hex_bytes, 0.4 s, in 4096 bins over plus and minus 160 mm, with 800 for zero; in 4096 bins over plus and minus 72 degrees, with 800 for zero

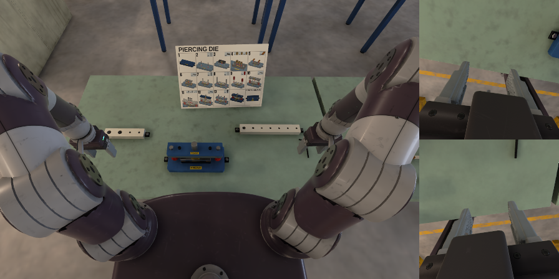R 364 676 332, 0 100 0, 100 0 2, 60. L -384 678 319, 0 100 -1, 100 0 1, 63. Base. Head -1 61. Camera 1733, 0 88 48, 100 0 0

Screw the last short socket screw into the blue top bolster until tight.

done
